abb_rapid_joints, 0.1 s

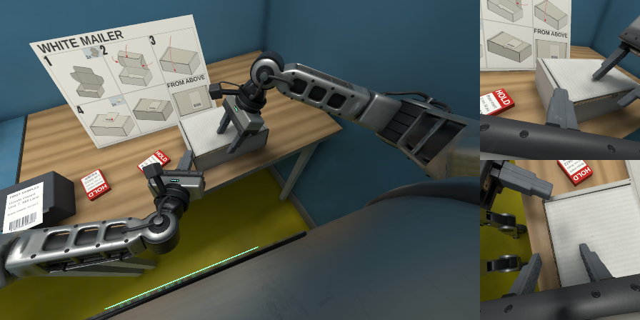R joints 45 41 -54 106 -104 78 -46, 419 -98 899, 1 47 -88, 99 10 7, 60. L joints 49 32 -106 119 -38 -74 -81, 405 11 895, 90 -36 -26, -37 -93 0, 0. Torso joints 446. Base. Head -20 58. Camera 104 -24 1305, 50 -18 -85, -34 -94 0
T_ROB_R: MoveAbsJ [44.6,41.3,-53.9,105.7,-103.8,77.8,-46.0], vmax, fine, tool0;
T_ROB_R: g_MoveTo 60.3;
T_ROB_L: MoveAbsJ [48.9,32.1,-106.3,119.0,-38.1,-73.6,-81.3], vmax, fine, tool0;
T_ROB_L: g_MoveTo 0.0;
Set_torso [446.4];
Set_base [0.0,0.0,0.0];
Set_head [-20.0,57.9];

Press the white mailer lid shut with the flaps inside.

T_ROB_R: MoveAbsJ [44.3,41.1,-54.2,105.2,-104.2,77.4,-46.4], vmax, fine, tool0;
T_ROB_R: g_MoveTo 60.1;
T_ROB_L: MoveAbsJ [48.9,32.0,-106.4,118.6,-36.9,-73.3,-81.6], vmax, fine, tool0;
T_ROB_L: g_MoveTo 0.4;
Set_base [0.1,0.0,0.0];
Set_head [-20.0,57.8];
